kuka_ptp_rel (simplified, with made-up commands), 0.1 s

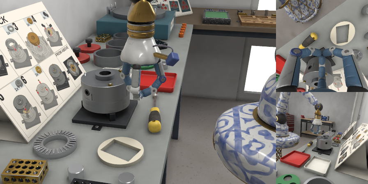R joints 1 10 17 120 -4 50 -12, 413 92 106, 0 0 -100, 86 50 0, 4, tips 0 -10 132, 8 5 132, -9 6 133. Torso joints 451. Base. Camera 264 733 426, 21 -88 -42, -97 -24 0

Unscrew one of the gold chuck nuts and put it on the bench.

PTP_REL {A1 -2.04, A2 2.27, A3 -1.94, A4 1.51, A5 -0.64, A6 -3.78, A7 11.73}
GRIP(0.0)
